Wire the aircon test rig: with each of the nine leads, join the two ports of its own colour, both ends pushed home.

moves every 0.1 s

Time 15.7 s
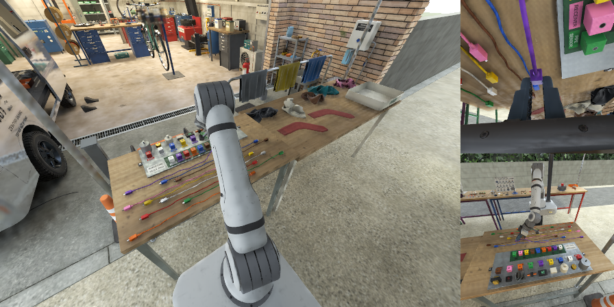C544 R498656443552579532461489592013e489552353

R472478489498509518500
R470480489498508518500
R467483488498508518500
R467485488498508519500
R465487487498508519500
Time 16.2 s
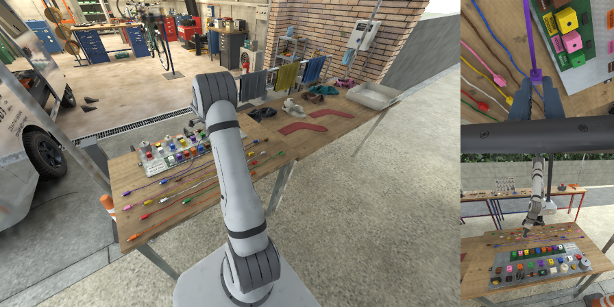C544 R482646437528593523480482596013e490544346

R465489487498508518500
R464490487498509518500
R464491488498509518500
R464492488499508519500
R463494488499508519500
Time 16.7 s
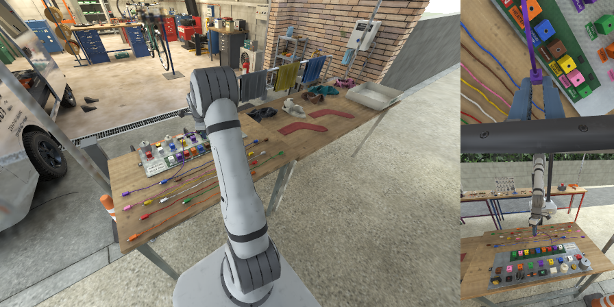C544 R465641432503598519499481598013e491540341

R463496488498508518500
R462497488498508518500
R463501489498508518500
R463504489499508519500
R465509491498508519500
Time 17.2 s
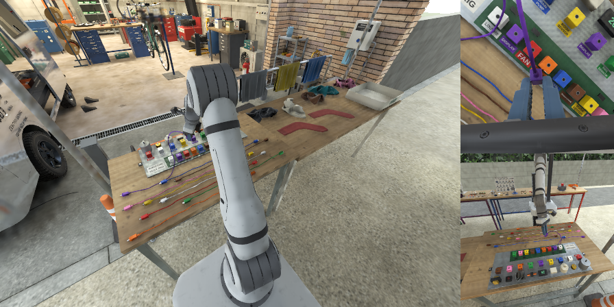C544 R446640426474595518518486597013e489538339

R466513492498508518500
R469519494498508518500
R473524496499508518500
R480526498499507515500
R487527500499506511500
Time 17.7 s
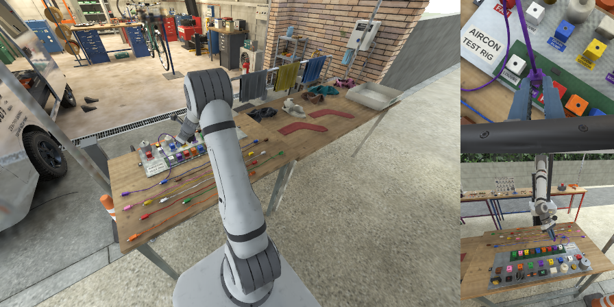C544 R430649423449583522534497594013e487543343

R492522500499503506500
R495517501
R497509500500500501500
R499503500
hold
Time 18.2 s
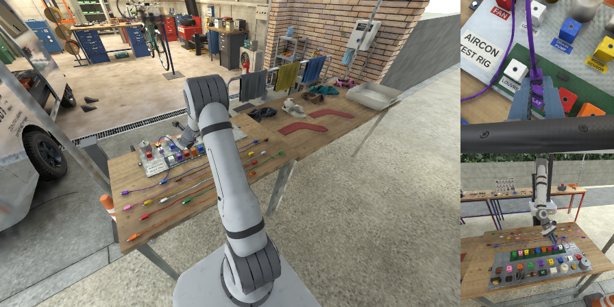C544 R426658423443579523538501593013e485547347

hold
hold
R501507500
R501513500
R501513500
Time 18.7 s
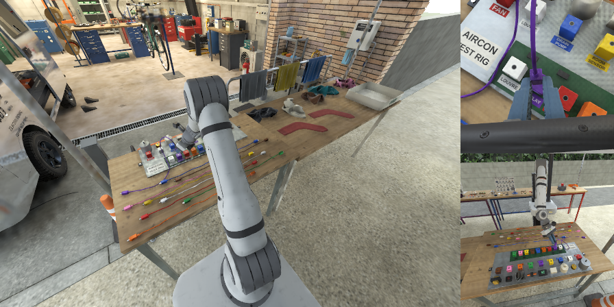C544 R426661423443579523538501593013e485548348

R500508501
R501505500
R500506500
R500509499
R501512499
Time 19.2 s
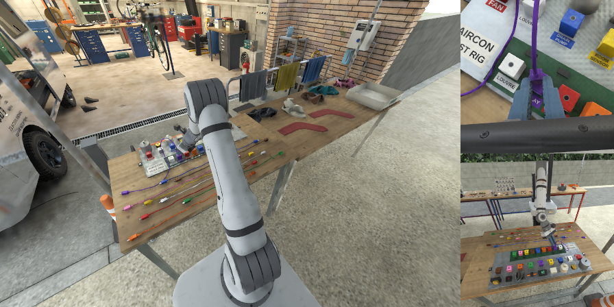C544 R426664424442578523538500593013e484550350

R501516499
R500518500
R500517500
hold
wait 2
R500510499
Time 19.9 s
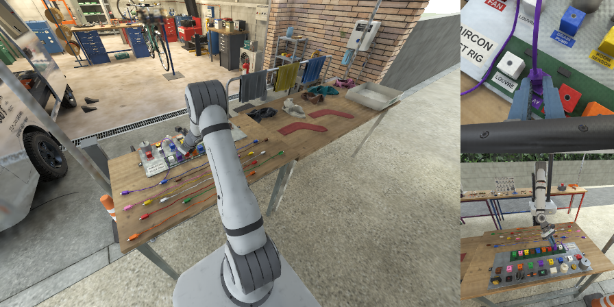C544 R426665424441577524538500593013e484551352

R500505499
R500502499
R500499499
R500498499
hold
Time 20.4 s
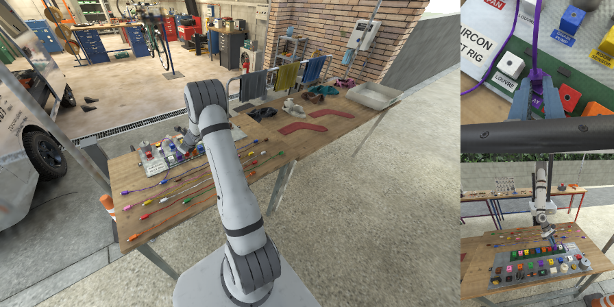C544 R427665423442578523538500593013e484550350

hold
R500499499
hold
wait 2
R500499499500500500512
hold
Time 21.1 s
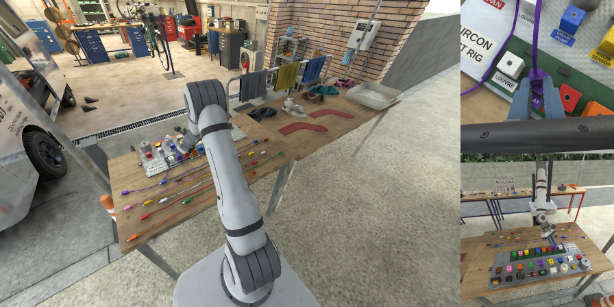C544 R426665423443579523538500592018e484550350

hold
hold
R501500500
R505494499
R510485496
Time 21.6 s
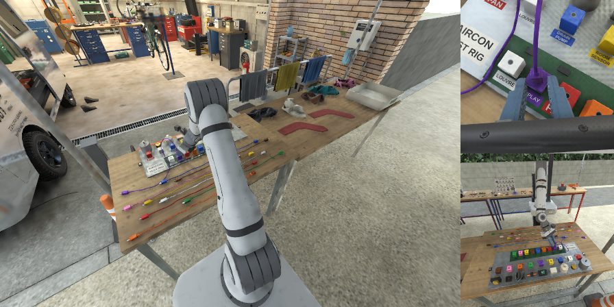C544 R428664423443579523538500593025e484550350

R516473494
R519465492
R519460493501497495500
R518459493501494488500
R519459497501492484500
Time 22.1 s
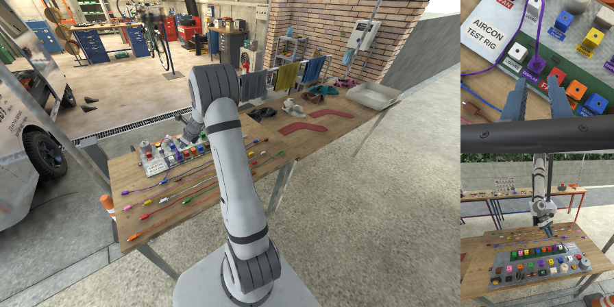C544 R436647420448582522534497594025e490538339

R523462500501492482500
R532471507502492482500
R540480511502492482500
R545489515502491482500
R547494517502491481500
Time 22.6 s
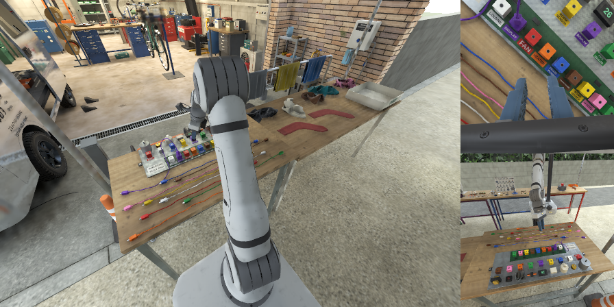C544 R456634424476595518516485598025e494534334

R547499518502492481500
R547501518502492481500
R547503519501492482500
R546503519501491482500
R546504519502492482500
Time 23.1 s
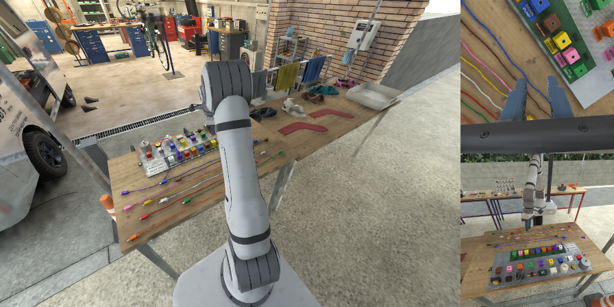C544 R480634433504598519496481598025e497537339

R546504519502492481500
R547504519502491481500
R546505519502491482500
R545507519502491482500
R545509519502492482500
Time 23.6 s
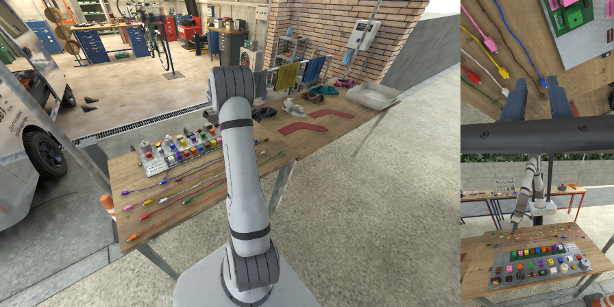C544 R501636441529593524477482596025e500541345

R543514519502492481500
R541518518502492481500
R538523517502491482500
R535527516502491482500
R531531514502491482500
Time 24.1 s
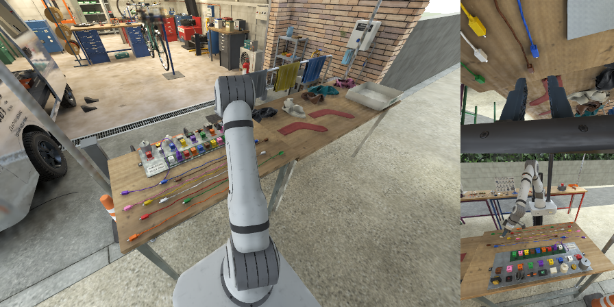C544 R524647451555577533458491590025e502549354

R526534512502492483500
R520534510502493485500
R514531508501493486500
R509525505501495490500
R505519503
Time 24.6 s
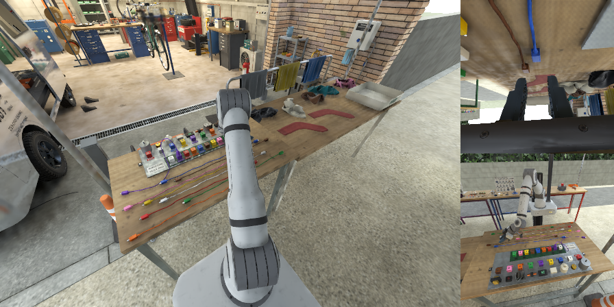C544 R533662456567562542447500585025e502561363

R503511501
R501505500
hold
hold
R506504503
R512508507
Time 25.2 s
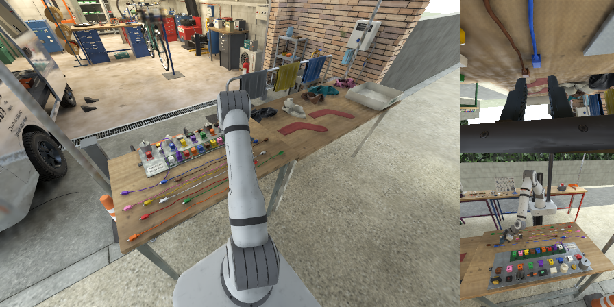C544 R534665456567561542447500585025e502563365

R517513511500501500500
R518514512
R515514510500501500500
R512512507
R508510505
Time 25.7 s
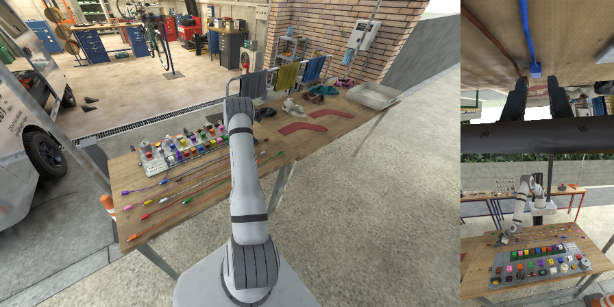C544 R541671461567562541448500586025e506571369

R505508503
hold
R501501500
hold
R500500499500500500476
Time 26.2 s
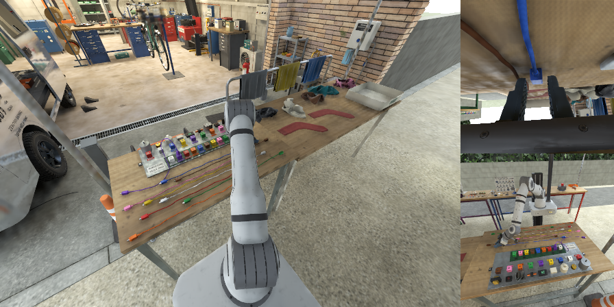C544 R543674462567561541448500586025e507573370

hold
hold
hold
hold
hold
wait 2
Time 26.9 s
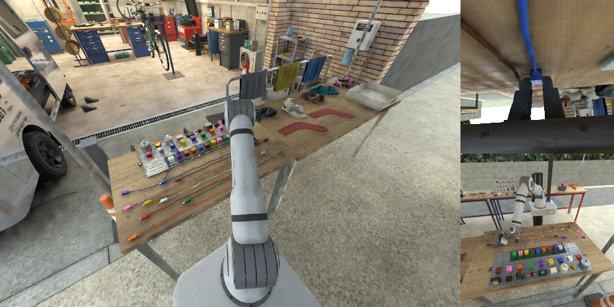C544 R543674462568561541448500586013e507573370

R500490500
R498480500500501501500
R494471498500503507500
R489469496499506513500
R484468495498508517500
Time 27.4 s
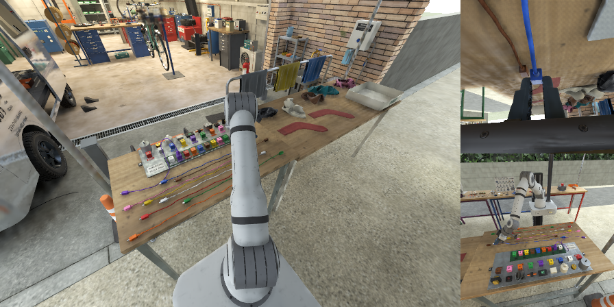C544 R540662461562569537453495588013e507565366

R479469493498508518500
R474473492498508519500
R471476491499509519500
R468479490498509518500
R465482489498508518500
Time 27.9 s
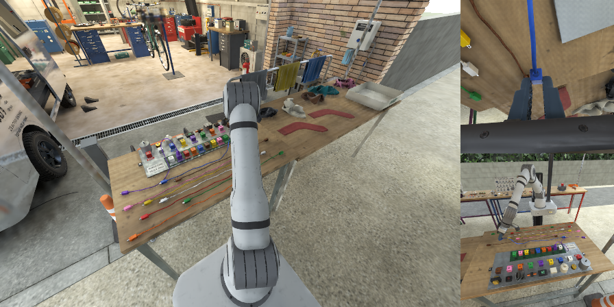C544 R525650456541587527470485594013e507555359

R463485489498508518500
R463487489498509519500
R463488489498509519500
R462489489498508519500
R461491488498508518500
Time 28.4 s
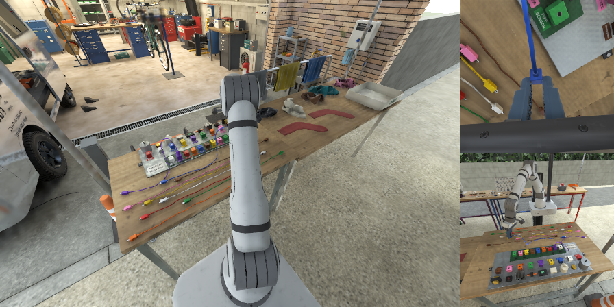C544 R506643451514597520490481598013e505549354

R460493488498508518500
R460493489499508518500
R460494489499508519500
R460496489498509519500
R459498490498509519500
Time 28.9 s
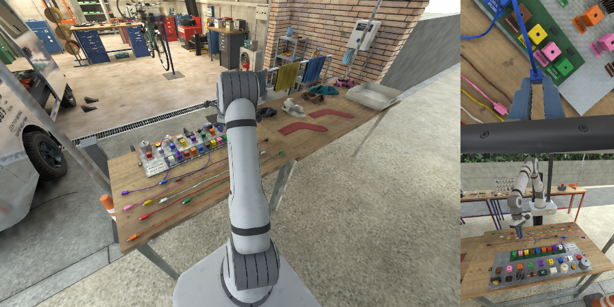C544 R485641446485597518511483598013e504545350

R459501490498508518500
R460505490498508518500
R462510492498508518500
R464514494499508519500
R467520495499508519500
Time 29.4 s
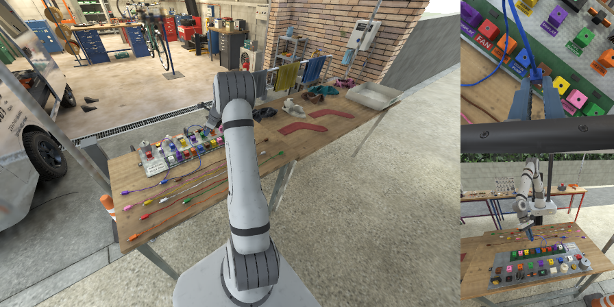C544 R467644442461590520527491596013e502545350

R471524496499508518500
R478527498499507515500
R485527500499505511500
R491523501499503506500
R495517501
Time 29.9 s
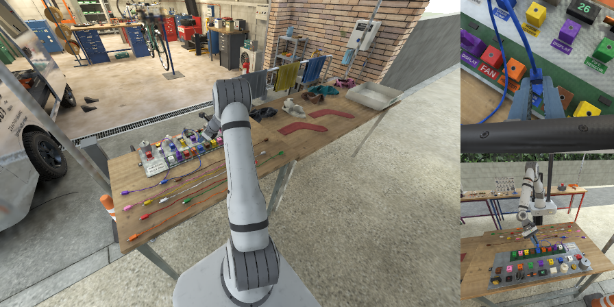C544 R456658442443579523538500592013e500552356

R497508500
hold
R500500500
hold
hold
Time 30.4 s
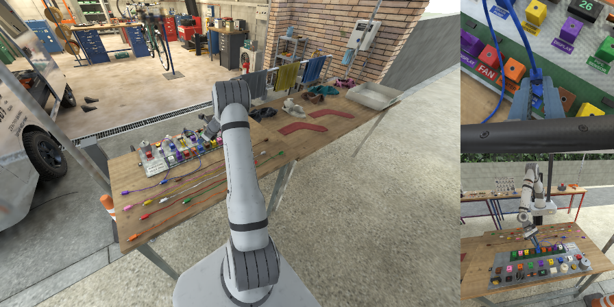C544 R455660442443579523538500592013e500553357

R501503499
R501507498
R501509498
R501507499
R501506499
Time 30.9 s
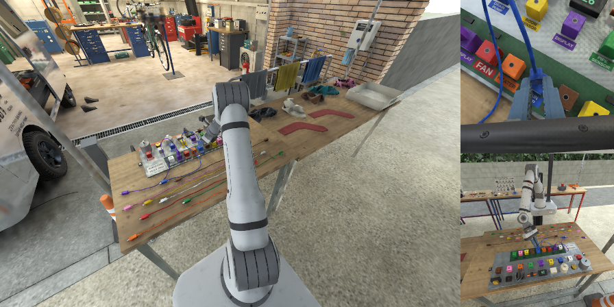C544 R456663441443579523538500592013e500554358

R500507500
R500509500
R500512500
R500516500
R499519500
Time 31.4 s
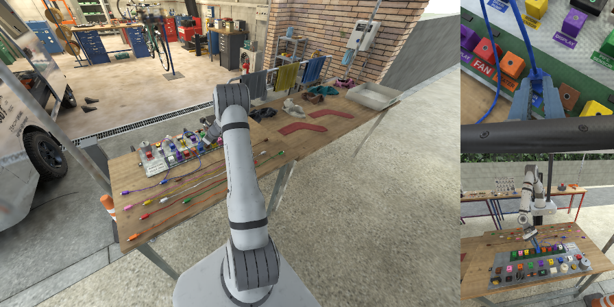C544 R455665442442577524538500592013e500556360

R499519500
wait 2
R499514500
R499510500
R499505500
R499502500
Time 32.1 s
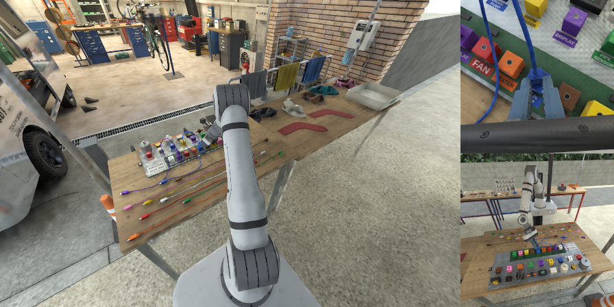C544 R456665442442578524538500592013e500556360

R500499500
R500498500
hold
hold
R500498500500500501512
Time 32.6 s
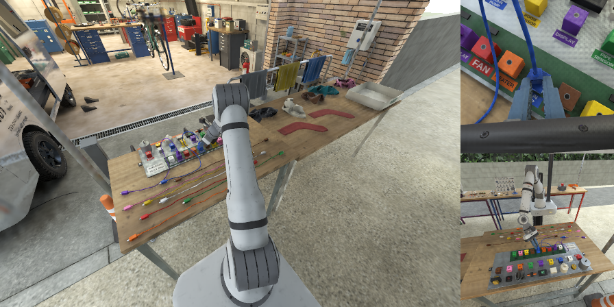C544 R456665441443579523538500592013e500556359

hold
hold
hold
hold
hold
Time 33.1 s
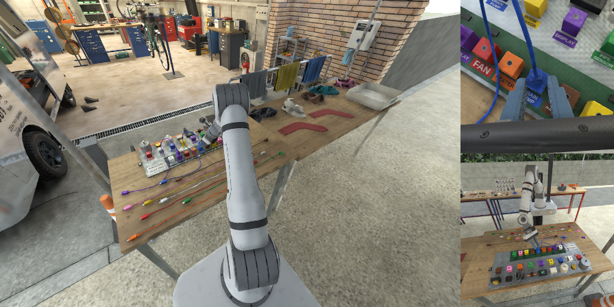C544 R456665441443579523538500592025e500556359

R503496498
R508489496
R514478494
R518469493
R519463493501498496500
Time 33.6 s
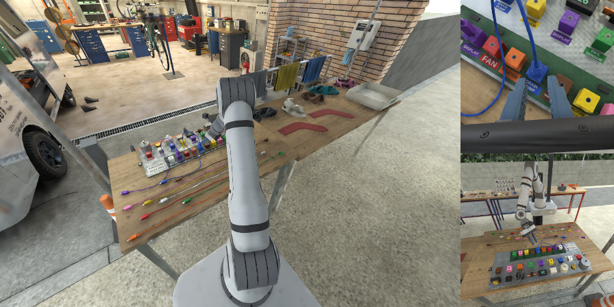C544 R462655439443579524538500592025e503550355

R518462493501495490500
R517463494501493485500
R517464497502492483500
R522469500502492482500
R530476504502492482500
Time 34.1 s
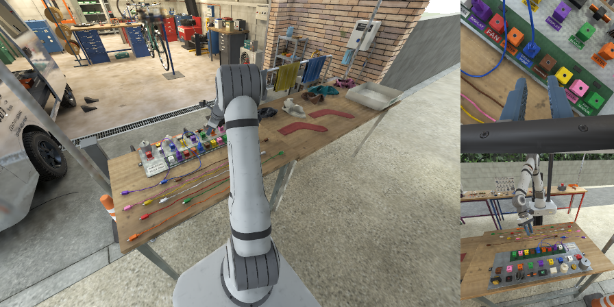C544 R472638437464591520525489596025e504540344

R538485506501492482500
R542491508501491482500
R543495509501491482500
R543499511502492482500
R543501511502492482500
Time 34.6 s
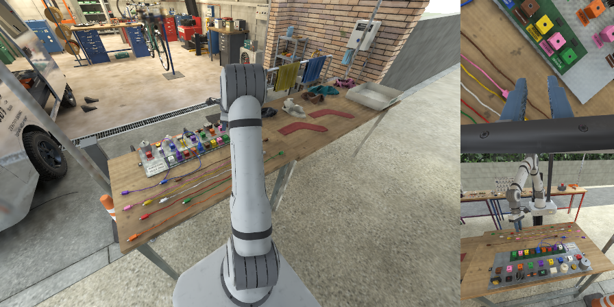C544 R493634441491598519506482598025e506540344

R543502511502492482500
R543503511502492482500
R543504511502492482500
R542505511502492482500
R542506511502492482500
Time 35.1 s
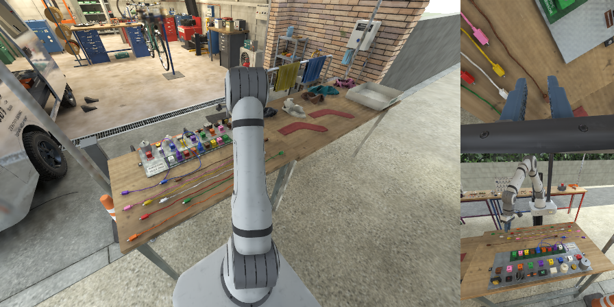C544 R515636447518596522486480597025e508542347

R541509512502492482500
R540512512502491482500
R538514512502491482500
R537517511502492482500
R535521511502492482500
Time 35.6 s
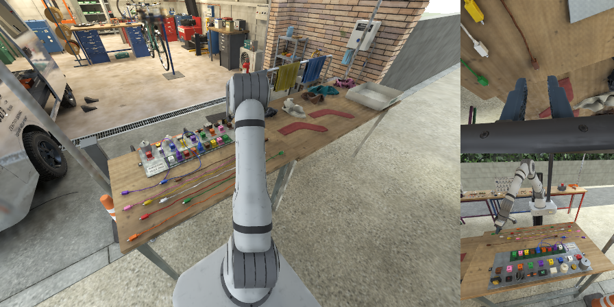C544 R534642452541587529468485593025e511547353

R532525511502492482500
R528527510502492482500
R524530509502492482500
R520531508502492483500
R515529507502493484500
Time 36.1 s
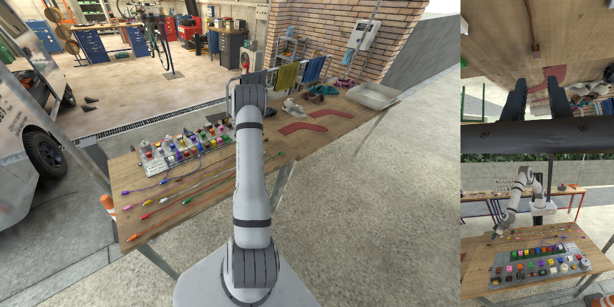C544 R549658457562568539450496587025e512557361

R510525505501494488500
R506520503
R504513502501499498500
R502506501
hold
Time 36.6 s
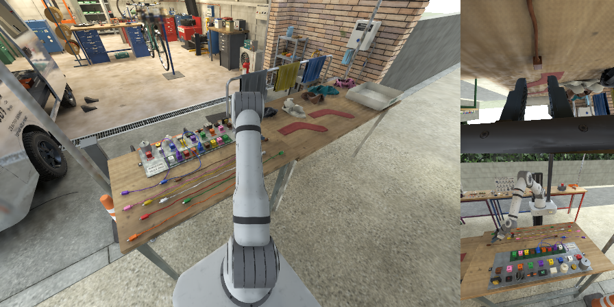C544 R551665459566562542447499585025e512564366

hold
hold
R506503503
R512507508499501499500
R517512511
R517513512
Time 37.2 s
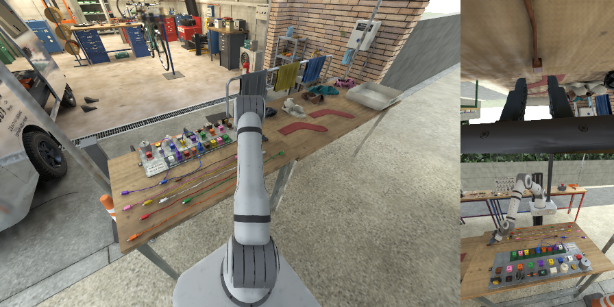C544 R556669462567562541448500585025e514568368

R515513510
R512511508
R508509505500500500500
R505507503
R502504502
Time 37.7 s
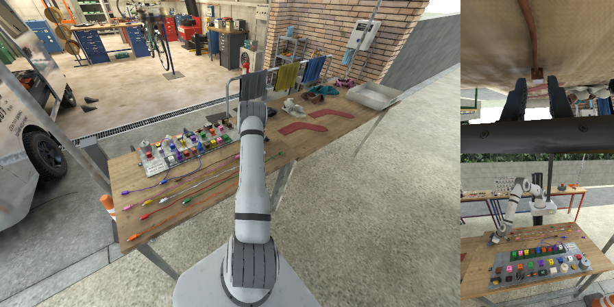C544 R561674465567562541448501585025e517575371

hold
hold
R500500499500500500476
hold
hold
R500499500
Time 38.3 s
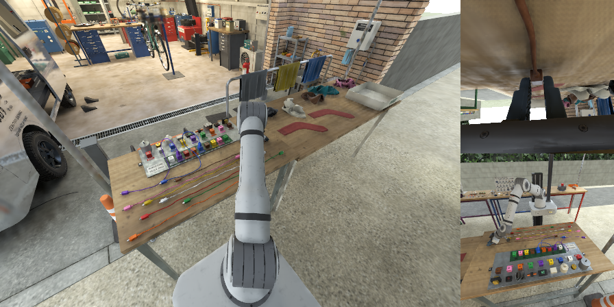C544 R561674465567562541448500585014e517575372

hold
hold
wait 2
R499490500
R498480499500501501500
R493470498500504507500
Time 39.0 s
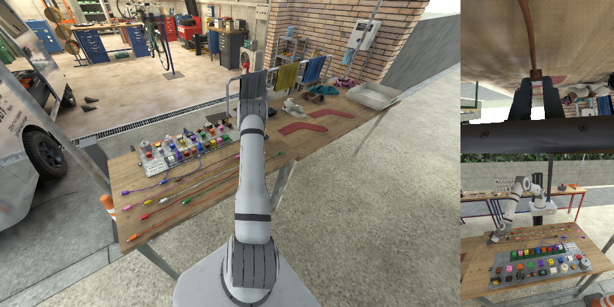C544 R560669465567563540449500586013e517573370

R489467496499507513500
R482466495498508517500
R476468493498508518500
R470472493499508518500
R466475492499508518500
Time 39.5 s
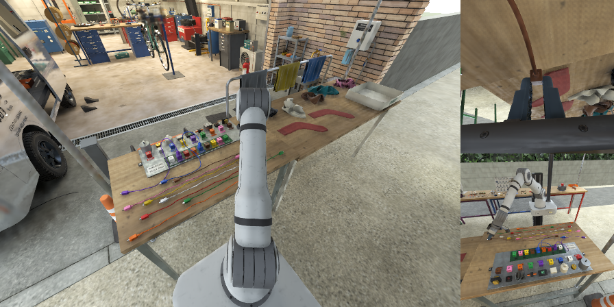C544 R550654462552579532461489591013e516560363

R464480491498508519500
R461483490498509519500
R460486490498509519500
R458488490498509518500
R458490490498508518500
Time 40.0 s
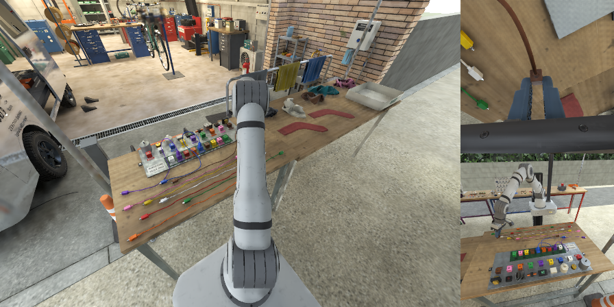C544 R530646458528593523480482596013e513554358

R457492490498508519500
R457492490498508519500
R457492490498509519500
R457493490498509518500
R457493490499508518500
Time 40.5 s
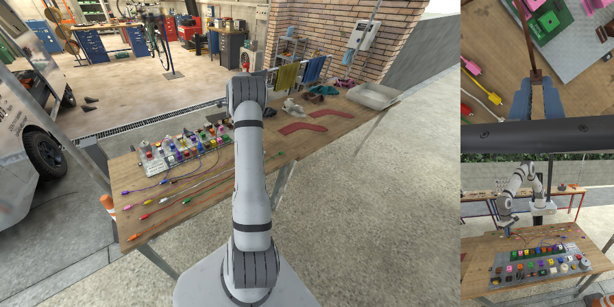C544 R506641453497598519503482598013e510550355

R456495490499508519500
R456498491498508519500
R456501492498508519500
R457505492498508518500
R458509493498509518500
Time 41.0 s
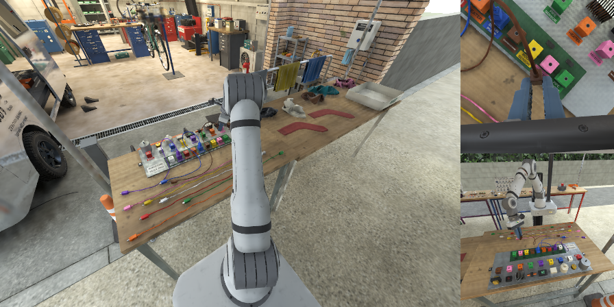C544 R483642448469593519522488597013e507547353

R460514494498509519500
R464521496499508519500
R470526498499508518500
R477528499499507514500
R484528501499505511500
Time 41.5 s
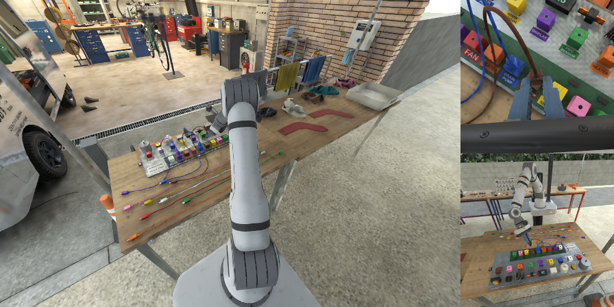C544 R467653447446581523537499593013e505552357

R490523501
R495517501
R498509500
hold
hold
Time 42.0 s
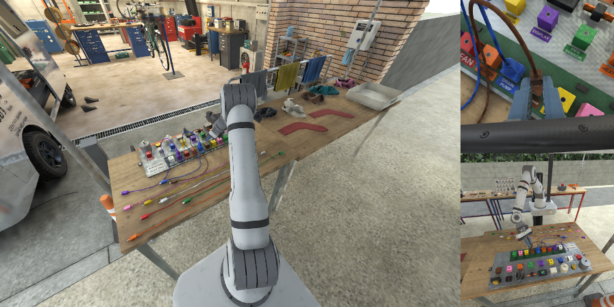C544 R465660448443579523538500593013e505556360

hold
hold
R500504498
R501508497
R500509497
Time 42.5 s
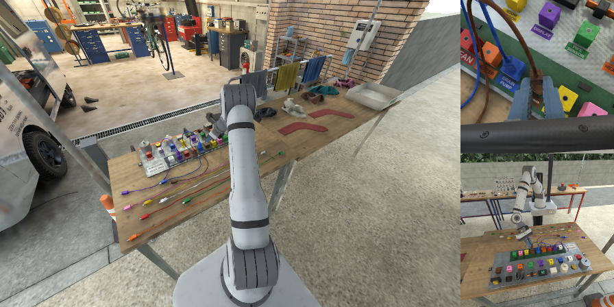C544 R465662447443579523538500593013e505557360

R500507499
R500506500
R500506500
R501508500
R500512499
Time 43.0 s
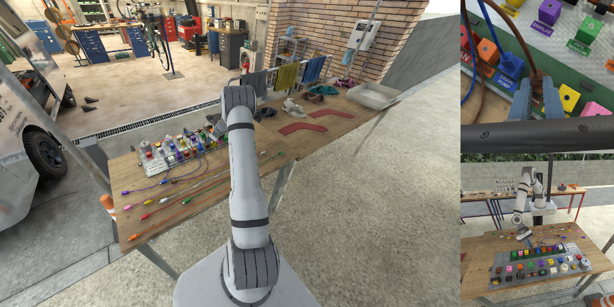C544 R465664447443579524538499593013e505558362

R500516499
R500518499
R500515499
hold
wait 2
R500510499
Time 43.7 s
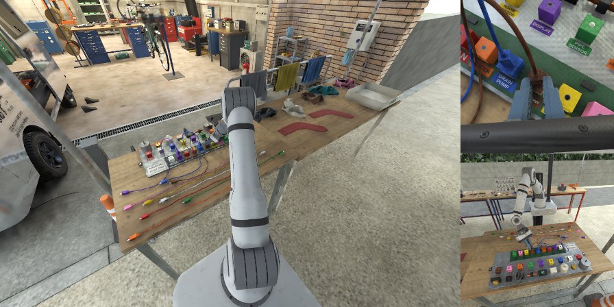C544 R465666448441577525538499593013e505560363

R500506499
R500502499
R500499499
R500498499
hold
